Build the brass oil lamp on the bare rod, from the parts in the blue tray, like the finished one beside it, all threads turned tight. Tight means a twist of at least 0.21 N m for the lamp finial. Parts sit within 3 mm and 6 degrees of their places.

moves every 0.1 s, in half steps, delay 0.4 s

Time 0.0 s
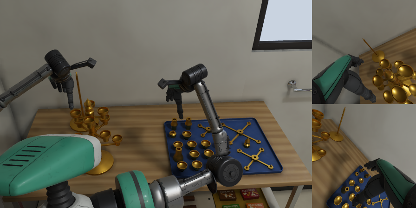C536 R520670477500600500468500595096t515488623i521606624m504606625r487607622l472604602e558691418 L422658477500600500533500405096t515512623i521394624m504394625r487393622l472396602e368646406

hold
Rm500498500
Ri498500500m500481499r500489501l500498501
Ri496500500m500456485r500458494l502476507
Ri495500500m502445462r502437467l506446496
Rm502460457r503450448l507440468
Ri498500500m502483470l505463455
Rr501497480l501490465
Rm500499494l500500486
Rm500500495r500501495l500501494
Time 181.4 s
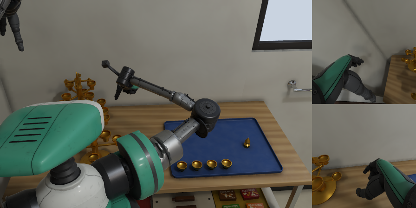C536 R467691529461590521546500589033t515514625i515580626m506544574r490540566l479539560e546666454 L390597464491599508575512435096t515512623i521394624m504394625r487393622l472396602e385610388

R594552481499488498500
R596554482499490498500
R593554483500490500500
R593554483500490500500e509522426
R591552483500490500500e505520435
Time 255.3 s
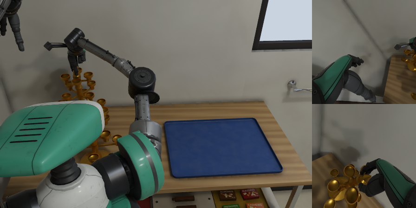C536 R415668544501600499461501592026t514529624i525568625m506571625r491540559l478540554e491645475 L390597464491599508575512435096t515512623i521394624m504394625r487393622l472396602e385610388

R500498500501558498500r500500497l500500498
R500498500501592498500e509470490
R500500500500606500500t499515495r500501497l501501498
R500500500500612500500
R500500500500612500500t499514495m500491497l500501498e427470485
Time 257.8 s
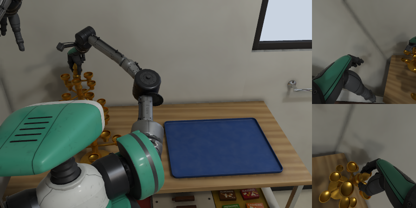C536 R417668544501600499431501572024t515531624i524572626m507569626r490540565l479539559e493647476 L390597465491599508575512435096t515512623i521394624m504394625r487393622l472396602e385609388

R500498494500604500500t503513496i499490498m500491497r500500497
R499498496500610500500l500500498
R499498496500612500500i498489497r500500497l500500498e433468487
R499498496501606498500l500500498
R501498498501598498500t501512496i498491497m500493497
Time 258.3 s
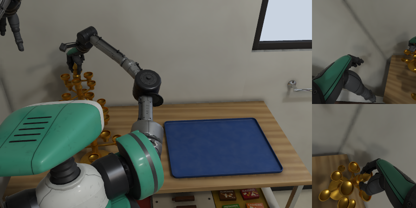C536 R416668544500600499438501578020t514534623i524570626m506569625r490540563l479539556e494646475 L390597464491599508575512435096t515512623i521394624m504394625r487393622l472396602e385609388

R501498496501562498500t500506498i500496499m500497499
R503496497500512500500t500501500i500501501m500501501r500500501l500500501
R504498499500456500500t500499500i500501501m500502501e551498509
R506498500499412502500t499499500i500502500m500502500
R504498499498388501500t499498499i500502499m500503499
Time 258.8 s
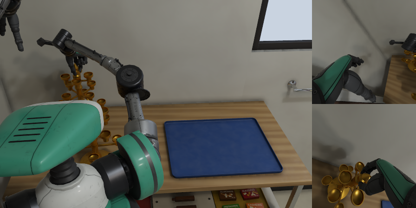C536 R415668544500600499519501598020t516533624i524569625m506567625r490540559l479540553e477640472 L389597464491599508575512435096t515512623i521394624m504394625r487393622l472396602e385610388

R502500499499380502500t499498500i499496499m500498499r500500505l501499505e581526515
R498500499499380502500t499497501i499498500m500495500r500500506
R498498499499382504500t499497501i500499500m500496500
R496498499501404504500t500502499i500497499m500499499
R497498497501436504500t501509497i499493498m500497498r500501498l500500499
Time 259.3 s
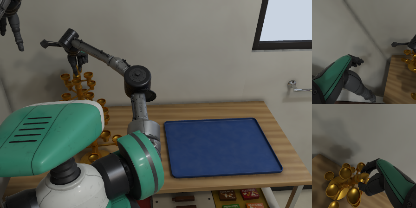C536 R417668544500600499488501599025t516531624i524573626m506570625r490540560l478540554e488642474 L390597464491599508575512435096t515512623i521394624m504394625r487393622l472396602e385609388

R498496493501490502500t501515496i499491498m500494498r500500497l500500497
R498496493499546502500t501513496i499491498m500494498r500500497l501500497e522484493
R498496491500584500500t501511497m500494498r500500497
R498496493500602500500m500493498r500500497l501501498
R498496493502608501500t503510497r500500497l500500498
